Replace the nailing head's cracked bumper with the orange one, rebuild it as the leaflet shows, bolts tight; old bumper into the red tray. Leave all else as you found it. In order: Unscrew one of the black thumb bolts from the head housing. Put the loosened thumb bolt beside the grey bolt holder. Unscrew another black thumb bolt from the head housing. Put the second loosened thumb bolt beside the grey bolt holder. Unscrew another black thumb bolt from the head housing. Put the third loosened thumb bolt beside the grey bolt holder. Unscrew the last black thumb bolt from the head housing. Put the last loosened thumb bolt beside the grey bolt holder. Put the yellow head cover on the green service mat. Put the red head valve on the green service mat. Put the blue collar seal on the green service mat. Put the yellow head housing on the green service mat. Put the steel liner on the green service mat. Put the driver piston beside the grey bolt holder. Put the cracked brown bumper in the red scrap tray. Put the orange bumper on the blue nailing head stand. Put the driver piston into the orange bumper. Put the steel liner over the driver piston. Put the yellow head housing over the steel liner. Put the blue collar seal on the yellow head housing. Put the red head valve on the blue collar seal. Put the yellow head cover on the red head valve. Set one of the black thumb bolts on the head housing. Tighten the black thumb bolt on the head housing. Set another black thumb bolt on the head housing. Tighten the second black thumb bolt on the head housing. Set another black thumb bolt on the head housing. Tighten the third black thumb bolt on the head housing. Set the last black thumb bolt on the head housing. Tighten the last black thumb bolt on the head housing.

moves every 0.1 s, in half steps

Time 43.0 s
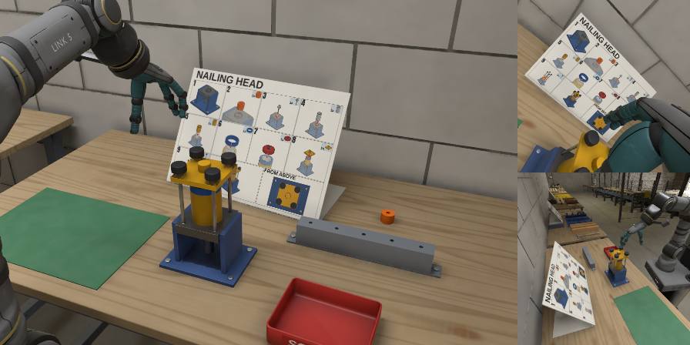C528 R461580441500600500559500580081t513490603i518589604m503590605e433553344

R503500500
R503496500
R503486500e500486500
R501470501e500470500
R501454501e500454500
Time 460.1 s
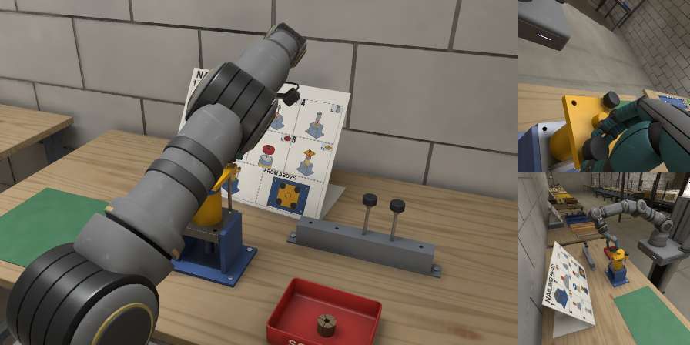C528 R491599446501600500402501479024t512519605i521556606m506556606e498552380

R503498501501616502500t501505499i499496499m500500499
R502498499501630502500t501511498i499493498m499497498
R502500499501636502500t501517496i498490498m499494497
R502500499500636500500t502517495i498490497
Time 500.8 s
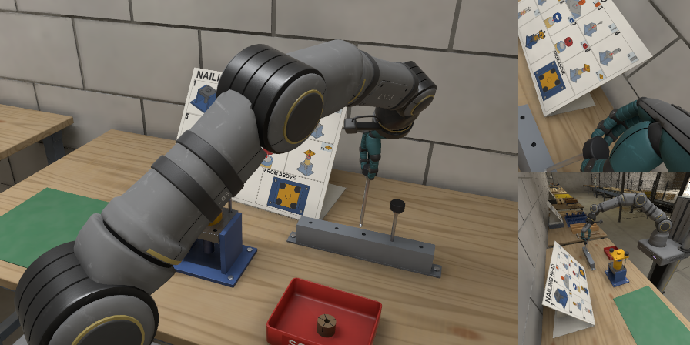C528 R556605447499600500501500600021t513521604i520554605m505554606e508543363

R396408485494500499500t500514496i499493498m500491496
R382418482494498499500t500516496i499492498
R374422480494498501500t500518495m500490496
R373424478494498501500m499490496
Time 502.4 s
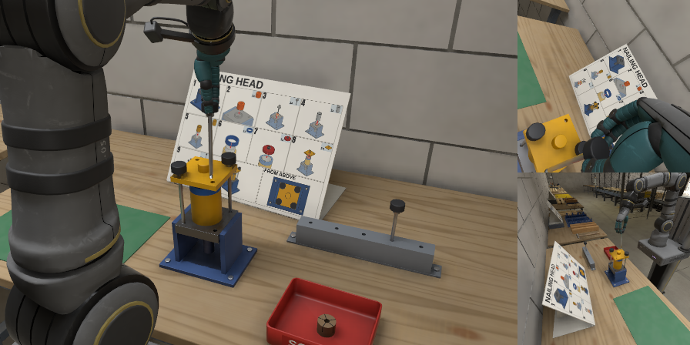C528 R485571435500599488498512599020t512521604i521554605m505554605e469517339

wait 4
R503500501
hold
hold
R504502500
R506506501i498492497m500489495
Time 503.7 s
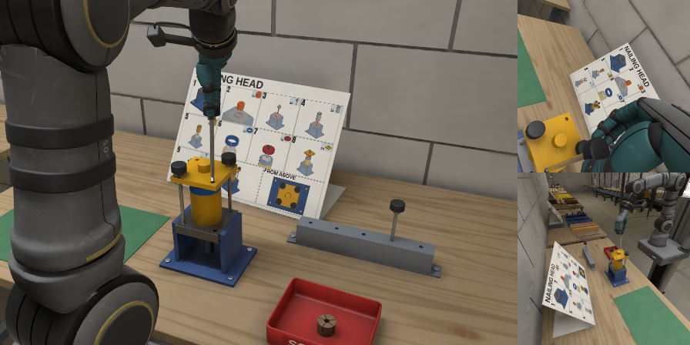C528 R486573435500599488498512599020t512521604i520554605m505554605e469517339

R502510499
R501508494
R501508494
R501510494
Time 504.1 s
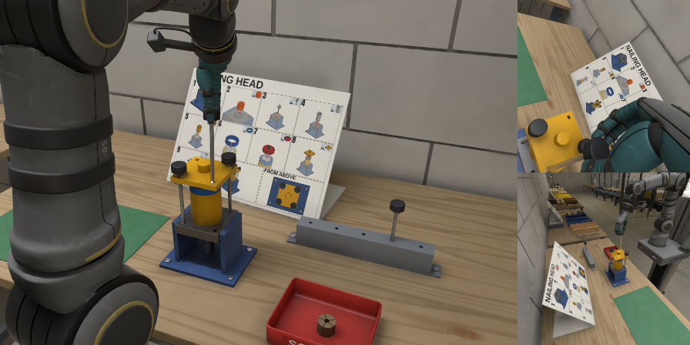C528 R485574434500599488498512599020t512521604i520554605m505554605e469517339

R502512496
R501510494507500500500
R500506488512500500500
R500502486516500499500
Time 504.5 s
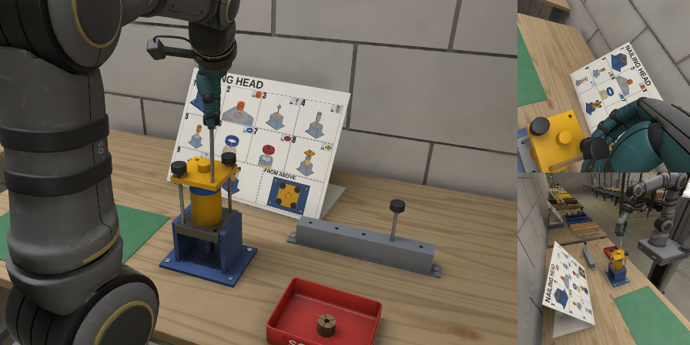C528 R485576434500600491497509600020t512521605i520553605m505553605e468517337

R501502483516500499500
R503502486514500500500
hold
R502500496
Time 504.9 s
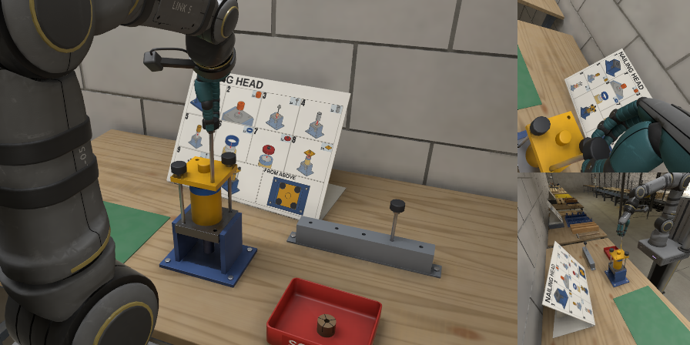C528 R485576431501600499498501600020t512521605i520553605m505553605e465516332

hold
hold
R502512499502490499500
R502528499502476499500
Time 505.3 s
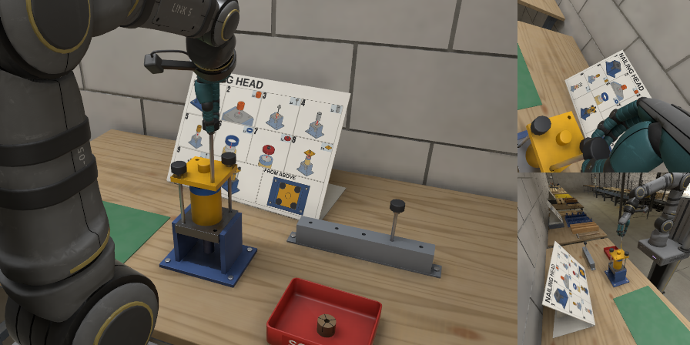C528 R485577431501600501495499600020t512521605i520553605m505553605e465516332

R500550500500458500500
R501566502500444500500
R501576502501436502500
R503576501501436502500
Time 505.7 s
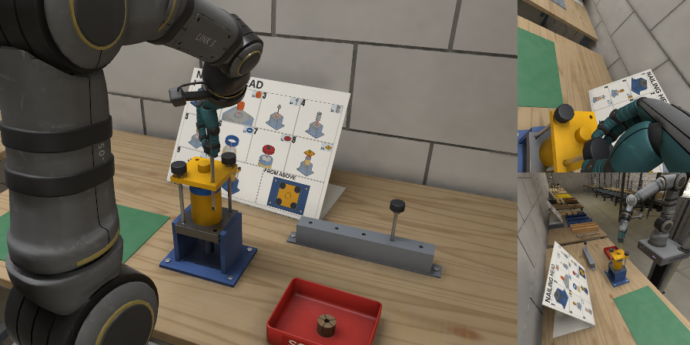C528 R485589431500600501463499593020t512521605i520553605m505553605e469517337

R503564501500446500500i499493498
R502548499500458500500
R500528500500476500500
hold
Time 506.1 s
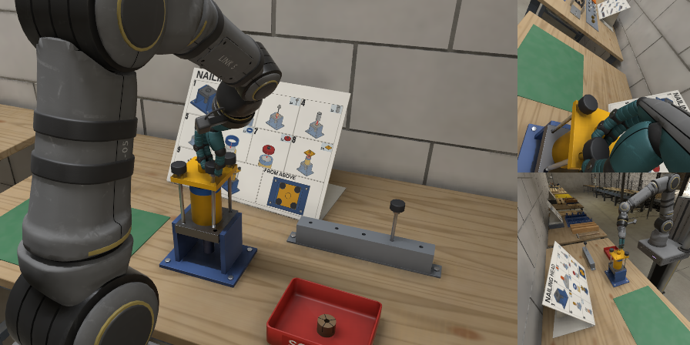C528 R485597431500600501443499582020t512521605i520554605m505553605e475518345

hold
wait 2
R503500501499500498500
R501500502498500497500
R501502502
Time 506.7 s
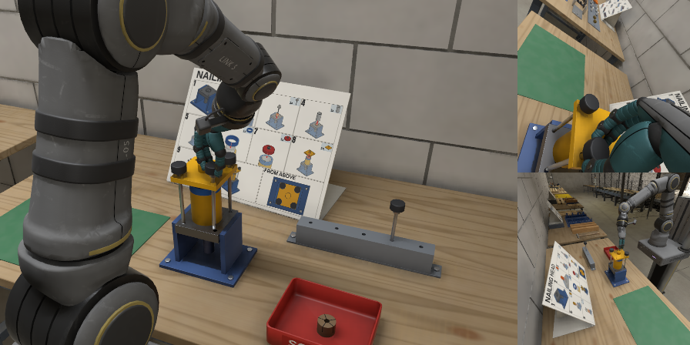C528 R485597431501600500442500582020t512521605i520554605m505553605e475518345

R500504500
R502506499
R502510499
R503510501
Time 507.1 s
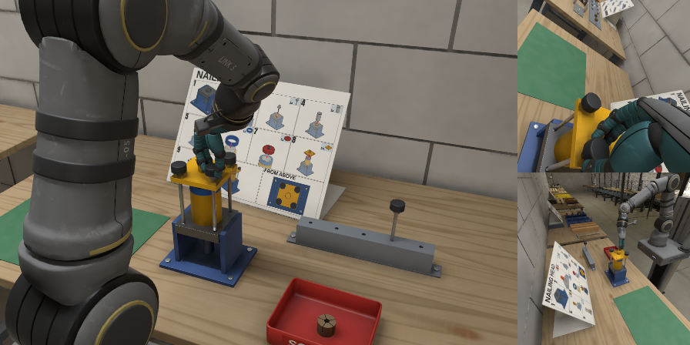C528 R485598431502600500442501582020t512521605i520554605m505553605e475518346

hold
hold
hold
R503500501500526500500
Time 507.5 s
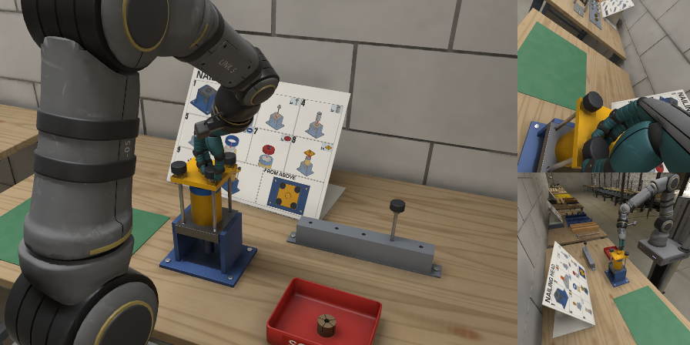C528 R485599431502600500442501582020t513521605i520554605m505554605e475519346

R503500501500554500500
R502500499501578502500
R502500499501584502500
R503502498501586502500
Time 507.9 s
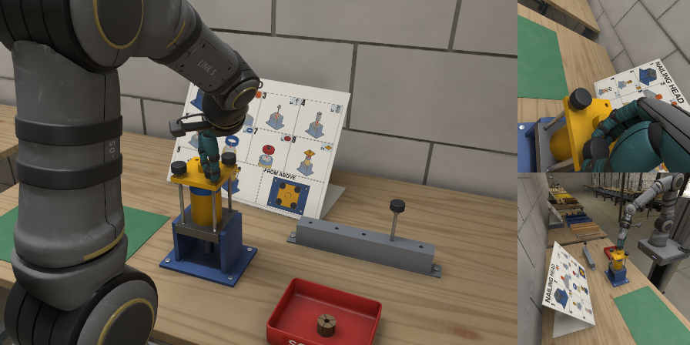C528 R485599431501600500477501597020t512521604i520554605m505554605e471517340

R502502499500582500500
R502500499500578500500
R502500499501572502500
R502502499501570502500
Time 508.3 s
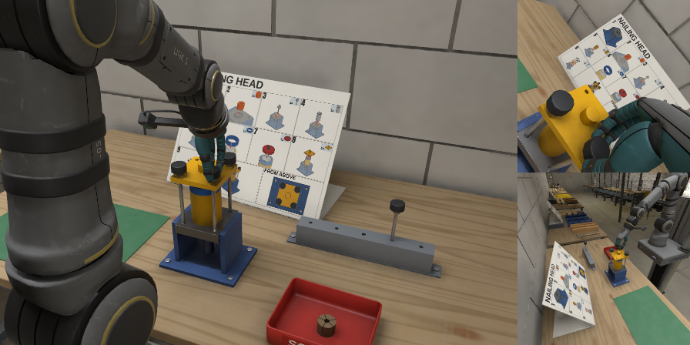C528 R485599431500600499524501597020t512521604i520554605m505554605e468516337

R499502498500576500500
R500502500499586498500
R502500499501598497500m499487494
R502500499501612497500
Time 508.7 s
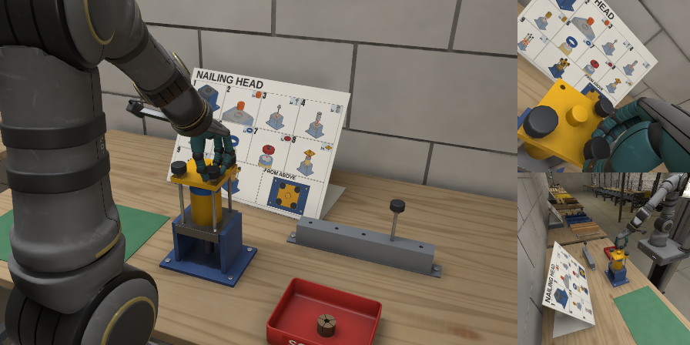C528 R485599431499600499566501575020t511522604i520554605m505555605e468517340

R500500500501628497500
R500500500499640498500
R500500500499646498500
R500500500499648498500e525558619
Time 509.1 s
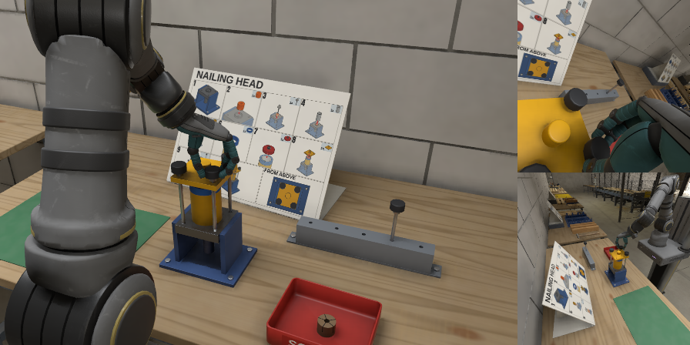C528 R485599431499600501600501505020t511521604i520554605m505554605e472521355

R500500500497648499500t504518494
R500500500497636499500
R498500501497616499500
R498500501497582499500
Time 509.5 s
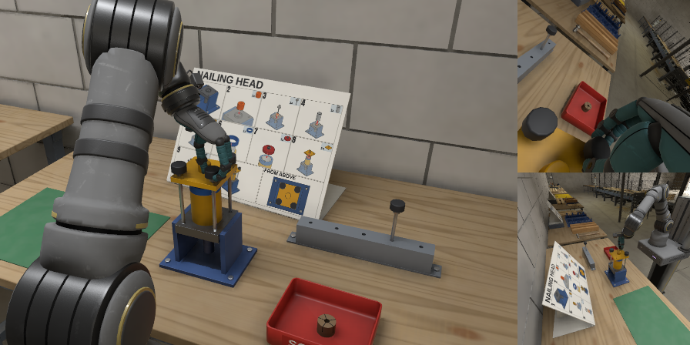C528 R485599431500600501572500431020t512522604i520554605m505554605e475532372

R498500501498544501500
hold
Rt502517495
hold
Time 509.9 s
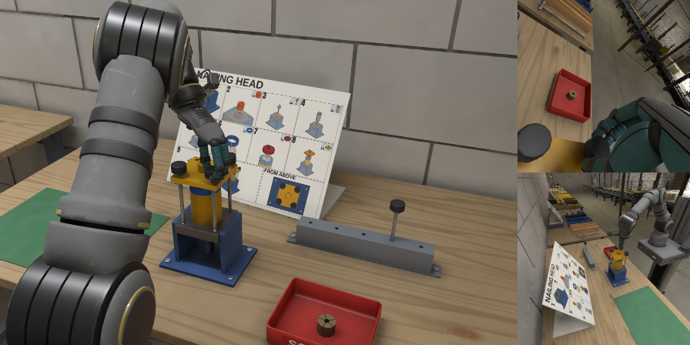C528 R485599431501600500557500418020t513522604i520555605m505554605e475534375

R501500502500500500500
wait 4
R501500502499486503500t501509498i499495499m500492497
R499500503499468503500t500501500i500499500m500499500
R499500503499430503500t500499500i500501500m500501500
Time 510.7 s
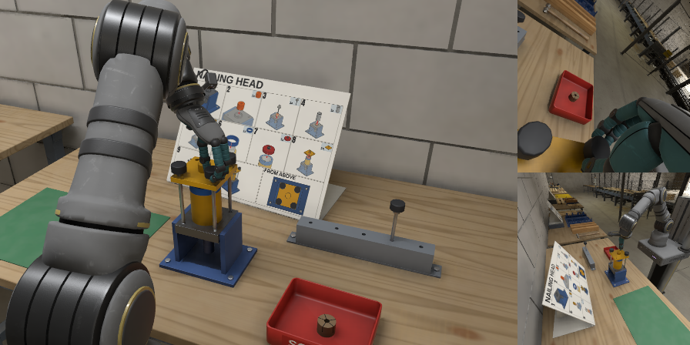C528 R485599431500600500563500422021t513521604i520555605m504555605e475533374

R499500503500396500500t500499500i500501500m500502500
R501498502500372500500t500498500i500502500m500502500
R500498500500364500500t500497500i500502500m500502500
R502498499499362498500t500496500i500503500m500503500
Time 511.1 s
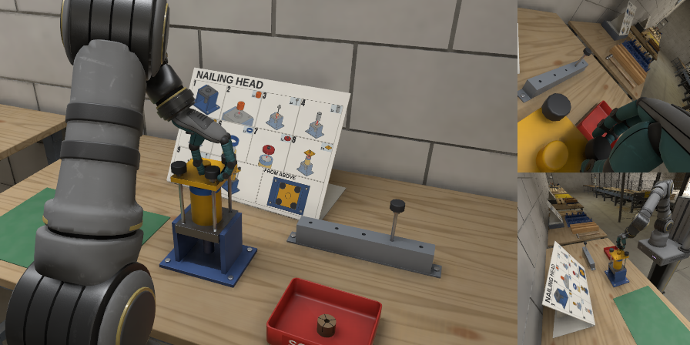C528 R485599431500600501598501478026t513519604i520558606m504558606e473525362

R501498497499362498500t500497500
R501500497500362500500t500499500i500502500
R501500497500366500500m501501500
R502500499501382502500
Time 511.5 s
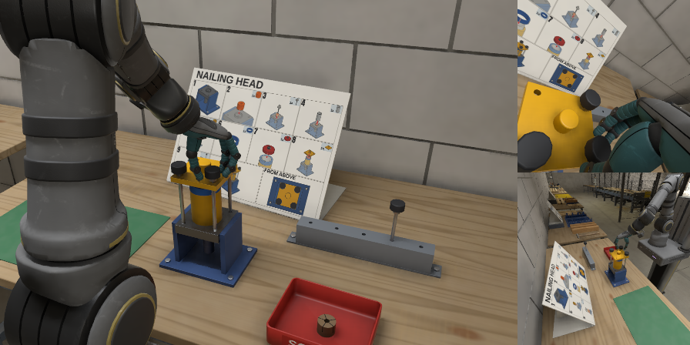C528 R485599431500600500587500548031t513517604i520560606m504561606e469518344

R503498501501402502500
R504498502501416502500
R504496502501422502500
R504498502502426499500
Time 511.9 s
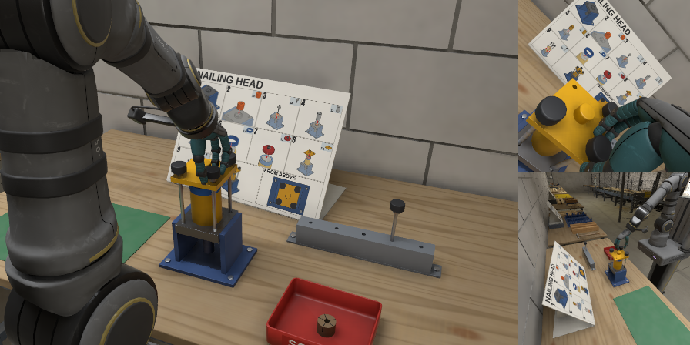C528 R485599431500600499545501589031t513517604i520561606m505561606e467517337

R504498502502428499500
R502500503500428500500
R501498502500420500500
R499498503501404502500
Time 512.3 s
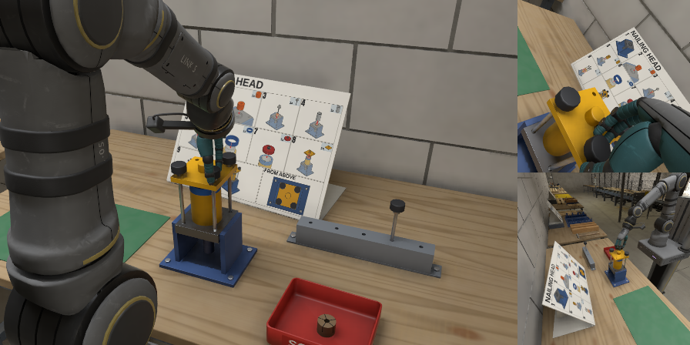C528 R485599431500600499498501600031t513517604i520561606m505561606e469517338

R499498503503390501500
R500498504502376503500
R502498503501368502500
R503500501501362502500
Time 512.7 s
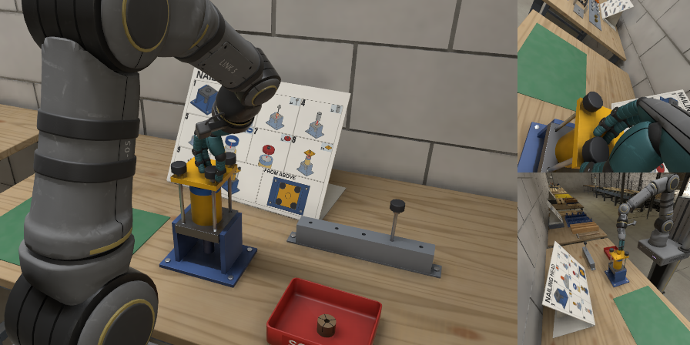C528 R485599431501600500434500575031t513517604i520561606m505561606e477519348

R502500499500360500500
R502502499498362501500
R502502499498362501500
R502502499498362501500
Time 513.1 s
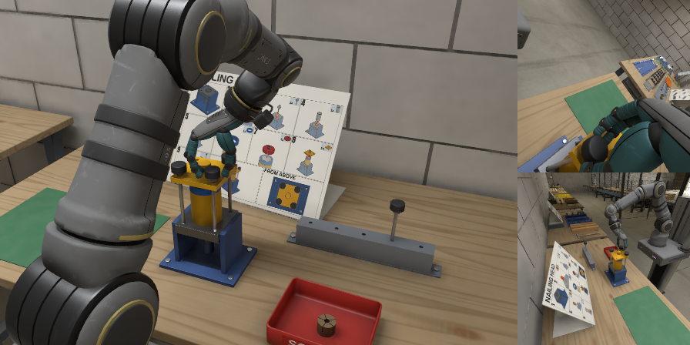C528 R485599431500600501400500502031t513517604i520561606m505561606e486529364

R502500499500368500500
R502500499499384498500
R502500499499410498500
R500500500499446498500
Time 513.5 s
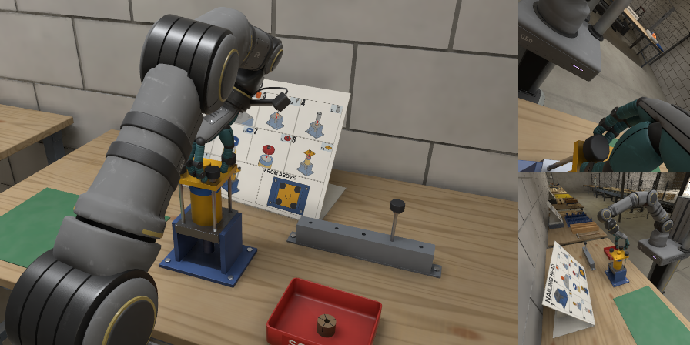C528 R485599431500600501423500436031t513517604i520561606m505561606e487538375

hold
hold
hold
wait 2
R501500497
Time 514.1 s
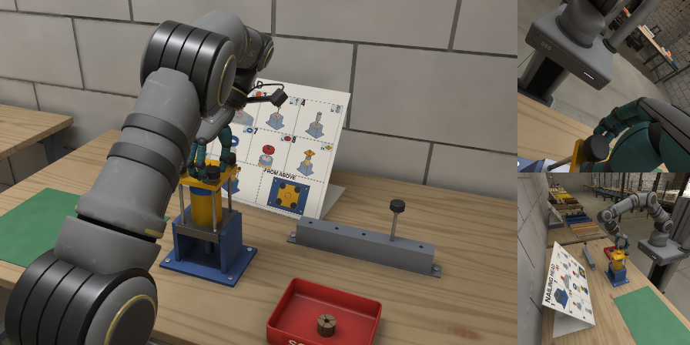C528 R485599431500600500430500429031t513517604i520561606m505561606e487539377

hold
hold
R502498499
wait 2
Rt500501500i500498500m500498500
R502500499500502500500t500505500i500494500m500494500
